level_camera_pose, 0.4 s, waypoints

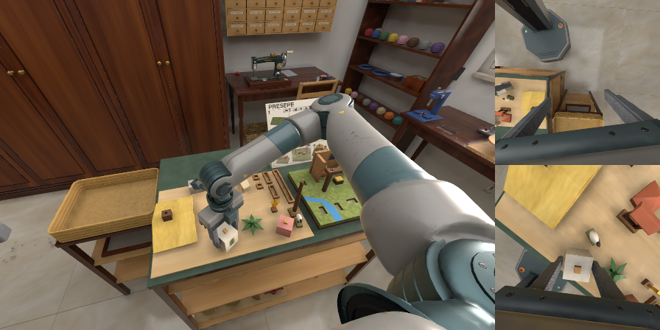R -69 597 327, 1 100 -1, 67 0 74, 70. L -467 298 135, 0 100 0, -89 0 -45, 128. Base. Head -27 41. Camera 1447, 0 66 75, 100 0 0
R483649332501600499567500574070 L383574284500600500411500455128 B500500500 E500500

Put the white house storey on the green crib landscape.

R483649332500600499567500574044
